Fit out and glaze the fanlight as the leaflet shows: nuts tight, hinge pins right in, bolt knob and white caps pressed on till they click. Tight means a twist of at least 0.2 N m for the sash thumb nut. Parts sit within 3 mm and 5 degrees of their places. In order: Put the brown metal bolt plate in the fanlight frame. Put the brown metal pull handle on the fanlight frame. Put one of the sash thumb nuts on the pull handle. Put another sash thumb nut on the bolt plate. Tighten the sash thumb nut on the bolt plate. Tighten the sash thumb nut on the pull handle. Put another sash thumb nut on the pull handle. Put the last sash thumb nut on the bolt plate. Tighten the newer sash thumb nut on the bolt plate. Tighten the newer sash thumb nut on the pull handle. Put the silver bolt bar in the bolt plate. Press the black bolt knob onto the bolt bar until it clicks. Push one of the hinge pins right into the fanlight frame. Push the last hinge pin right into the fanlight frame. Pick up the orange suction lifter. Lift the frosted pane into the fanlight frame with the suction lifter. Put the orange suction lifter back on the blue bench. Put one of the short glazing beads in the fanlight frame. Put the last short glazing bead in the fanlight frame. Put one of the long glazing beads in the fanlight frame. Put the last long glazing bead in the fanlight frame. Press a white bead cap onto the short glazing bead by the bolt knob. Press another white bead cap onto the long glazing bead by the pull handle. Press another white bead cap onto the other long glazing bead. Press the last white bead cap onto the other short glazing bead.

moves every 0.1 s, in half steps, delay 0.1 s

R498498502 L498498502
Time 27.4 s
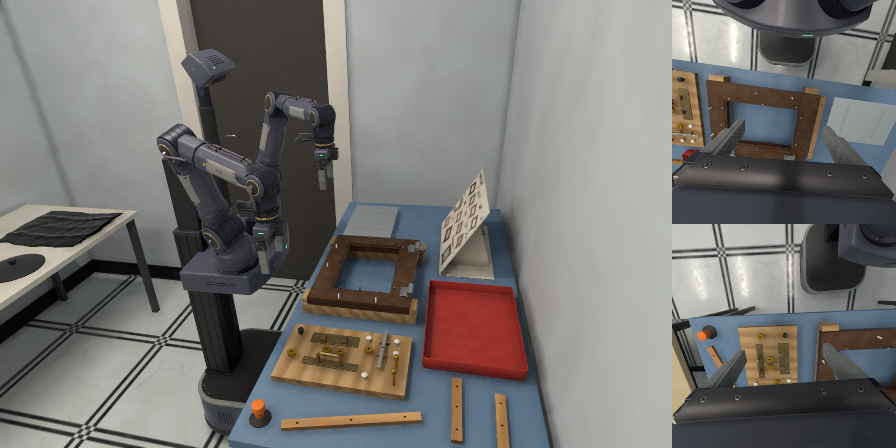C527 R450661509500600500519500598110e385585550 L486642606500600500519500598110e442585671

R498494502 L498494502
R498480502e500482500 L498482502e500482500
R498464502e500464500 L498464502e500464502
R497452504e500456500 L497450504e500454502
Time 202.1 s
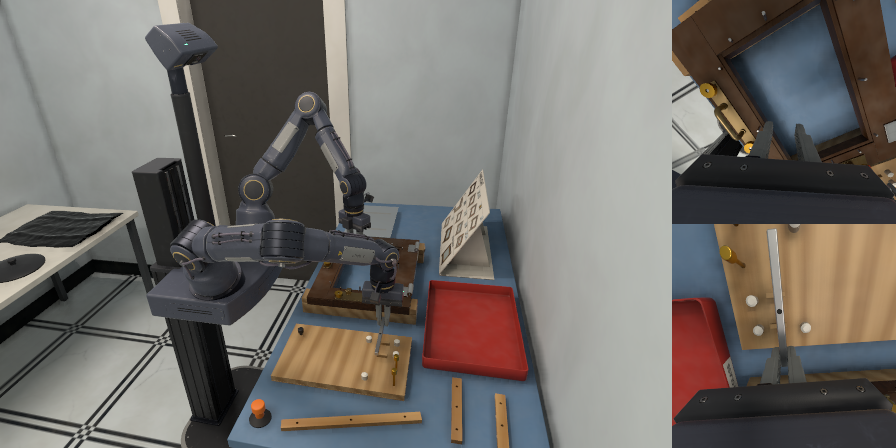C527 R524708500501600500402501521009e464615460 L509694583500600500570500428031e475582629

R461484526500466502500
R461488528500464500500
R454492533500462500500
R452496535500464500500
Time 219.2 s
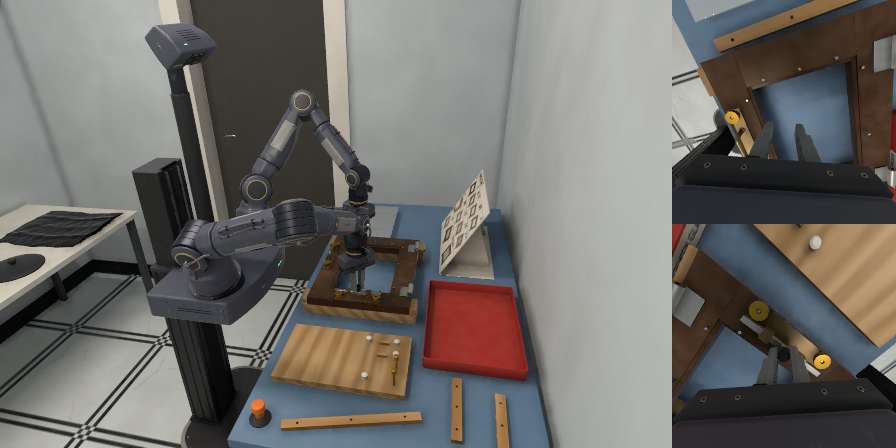C527 R508706535500600499415500448016e472613475 L513694603500600500583500444031e469581637

hold
hold
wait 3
R498496498
R500494498
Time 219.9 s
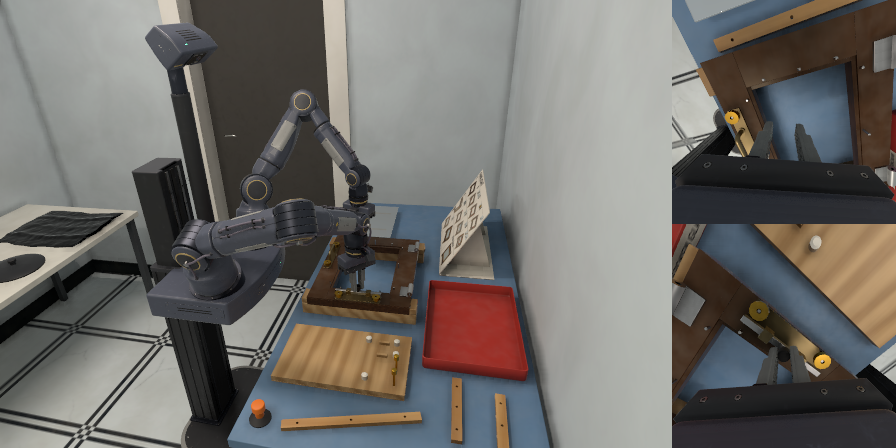C527 R508706535500600499415500448016e472613475 L513695603500600500583500444031e469581637

R502494498
hold
hold
hold
R498498500500500498515
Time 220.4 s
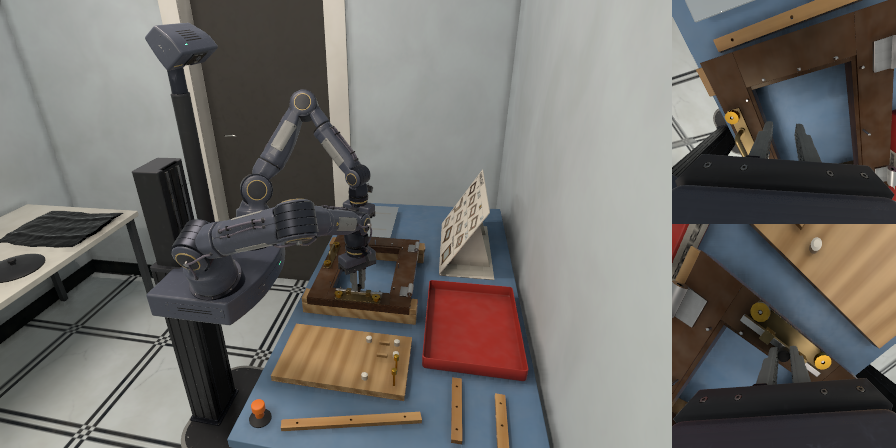C527 R509706535500600499415500448016e472613475 L513695603500600500583500444031e469581637

R498498500500500498510
hold
hold
hold
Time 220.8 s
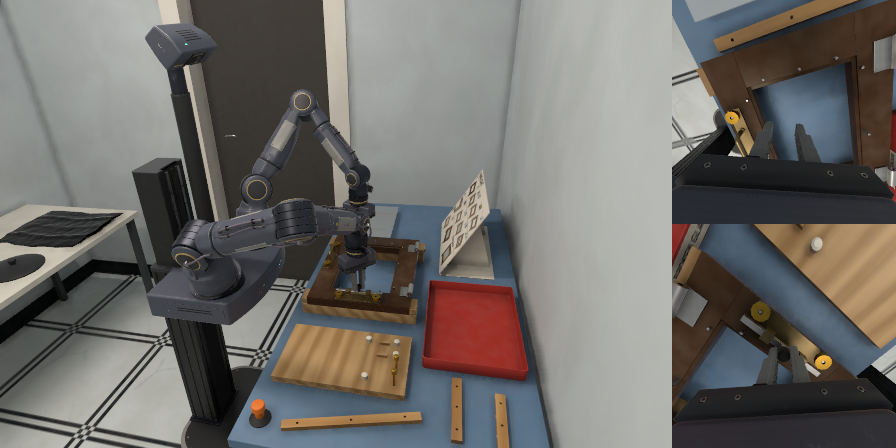C527 R509706535501600500415500448026e472613475 L513695603500600500583500444031e469581637

hold
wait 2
R499476494
R501454484
R507456455491504494500
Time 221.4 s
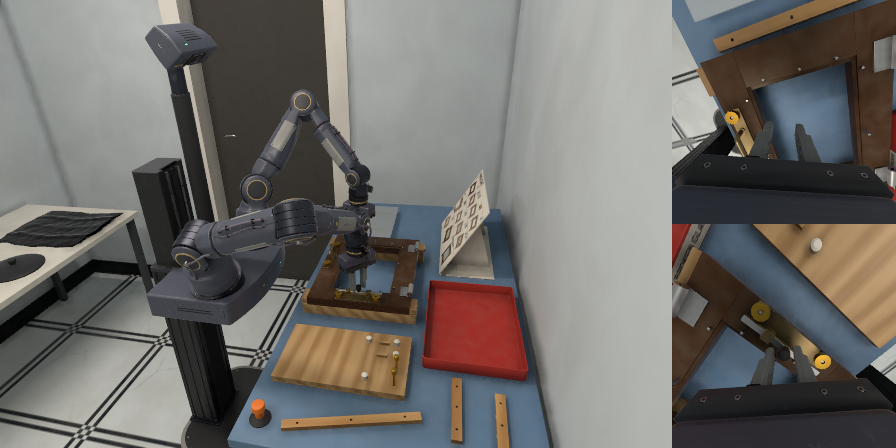C527 R509702535501600500415500448026e470610474 L513695603499600500583500444031e469581637

R517472422481506491505
R522486398476510486500e475474480
R525492384472510483500e477478480
R525496381470512485500e480482485
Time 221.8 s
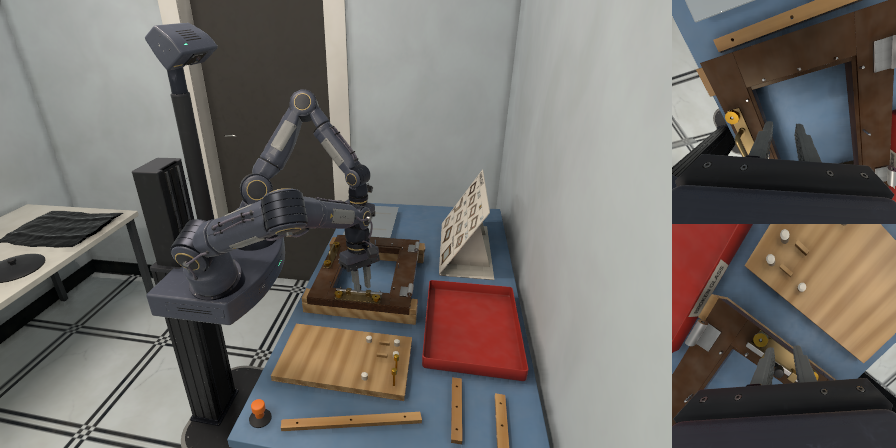C527 R513697517508599486412501453031e465604469 L513695603499600500583500444031e469581637

R528496379470512485497e484484489
R526496379470512485500e485488490
R526494379468510487500e489494490
R526494379468510487507
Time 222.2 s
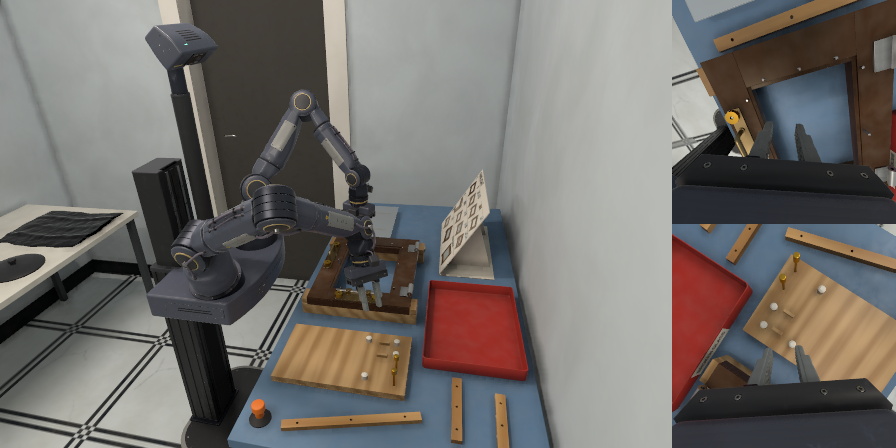C527 R519697492516592464408501460030e461601467 L513695603500600500583500444031e469581637

R525496381468512487500
R523498384468512487500
R522502386467510489500e511518496
R520512402473508492500e513528492
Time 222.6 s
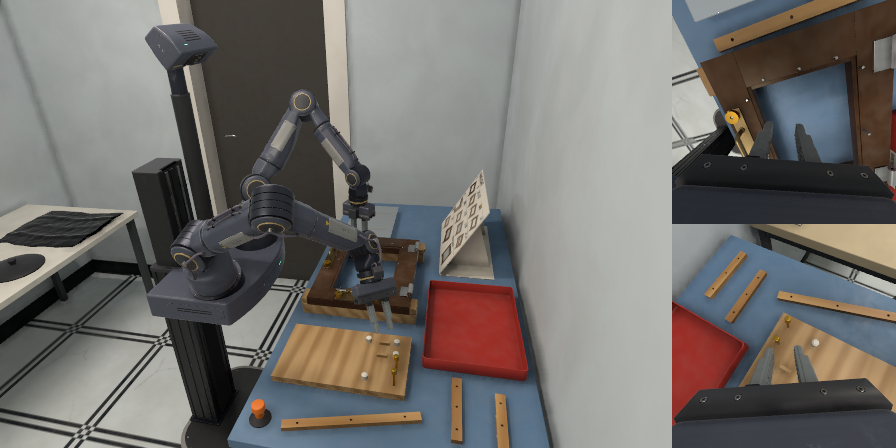C527 R525696467520579442405500468028e462603466 L513694603500600500583500444031e469581637

R515528421481506493500
R507542455488504496500
R503546482
R501530496
